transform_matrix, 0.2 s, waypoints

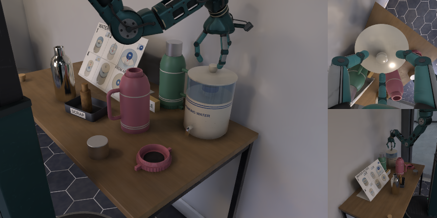R 498 -279 278, 0 0 -100, -98 19 0, 74, tips 0 -45 153, 39 23 152, -40 23 152. Base. Camera -331 -646 571, 72 49 -48, 58 -81 4
matrix: -0.186 -0.982 -0.004 0.498 -0.983 0.186 0.001 -0.279 -0.001 0.004 -1.000 0.278; gripper: 0.074; thumb: 0.000 -0.045 0.153; index: 0.039 0.023 0.152; middle: -0.040 0.023 0.152
base: 0.000 0.000 0.000

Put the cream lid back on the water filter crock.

matrix: -0.117 -0.993 -0.004 0.490 -0.993 0.117 0.001 -0.274 -0.001 0.004 -1.000 0.321; gripper: 0.075; thumb: 0.000 -0.046 0.153; index: 0.040 0.023 0.153; middle: -0.040 0.023 0.153
